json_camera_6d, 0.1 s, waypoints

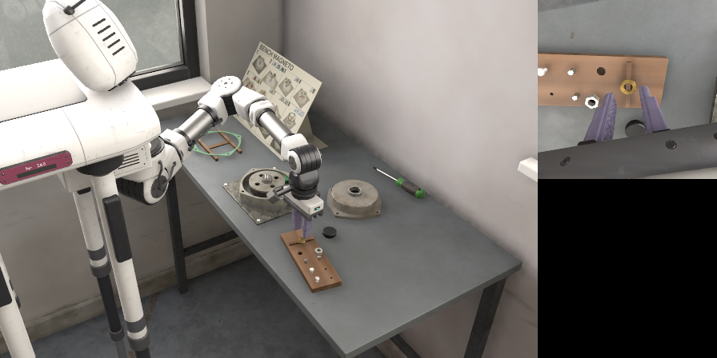R 88 134 1555, 0 82 58, -57 -47 67, 30. Base. Camera 1065, 0 -82 -57
{"arm": {"position": [0.088, 0.134, 1.555], "rotation": [-0.819, 0.333, -0.468, -0.574, -0.473, 0.668], "gripper": 0.030}, "base": [0.000, 0.000, 0.000]}

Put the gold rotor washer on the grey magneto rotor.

{"arm": {"position": [0.087, 0.136, 1.556], "rotation": [-0.819, 0.333, -0.468, -0.574, -0.471, 0.670], "gripper": 0.030}, "base": [0.000, 0.000, 0.000]}
